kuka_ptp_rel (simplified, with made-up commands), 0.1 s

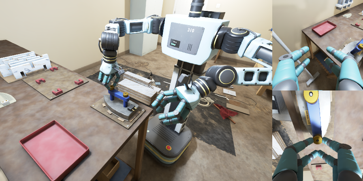R joints 88 24 -88 76 83 -96 47, 545 -124 127, 1 -12 -99, 100 9 0, 18, tips 18 -17 129, 19 17 130, -19 5 126, -19 -4 126. L joints 70 74 -78 120 -122 35 -61, 560 206 179, 72 -40 -57, -49 -87 0, 44, tips 19 30 131, 19 -30 131, -19 -30 131, -19 30 131. Torso joints 695. Base. Camera 862 370 491, -60 -57 -57, -71 70 5

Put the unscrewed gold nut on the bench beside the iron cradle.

R: PTP_REL {A1 -0.16, A2 0.43, A3 0.22, A4 0.71, A5 -0.60, A6 1.22, A7 -11.73}
R: GRIP(3.2)
R: SET_thumb({thumb_x 0.5, thumb_y -1.1, thumb_z 1.0})
R: SET_index({index_x 0.0, index_y 0.5, index_z 1.0})
R: SET_middle({middle_x 0.0, middle_y 0.5, middle_z 1.0})
R: SET_ring({ring_x 0.0, ring_y -0.6, ring_z 1.0})
L: GRIP(43.6)
